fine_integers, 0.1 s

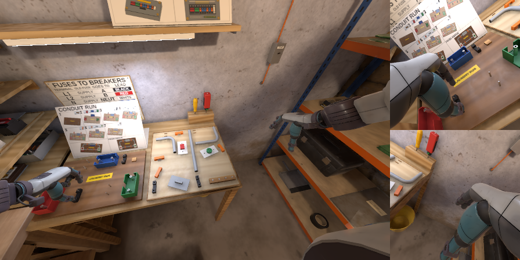R 500 -481 1064, 0 0 -100, 100 0 0, 119, tips 21 -14 152, 30 130 154, 6 130 155. L 427 472 953, 0 0 -100, -100 4 0, 32, tips 21 -21 153, 21 -94 155, 9 -54 92. Base. Head -8 45. Camera 140 -11 1526, 70 -10 -71, -14 -99 0
50021,-48063,106405,22210,22215,1,11900,2126,-1355,15192,2996,12956,15361,573,13025,15452,42686,47201,95304,21761,-22618,-33,3207,2131,-2133,15343,2145,-9354,15468,861,-5406,9250,0,0,0,-1360,7840

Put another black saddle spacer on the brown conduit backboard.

50046,-48062,106400,22210,22217,8,11900,2125,-1353,15192,2996,12954,15362,572,13022,15453,42909,43805,96005,19747,-24413,-45,1775,2129,-3189,15343,2246,-8299,15467,861,-5395,9195,-11,15,-1,-1360,7840
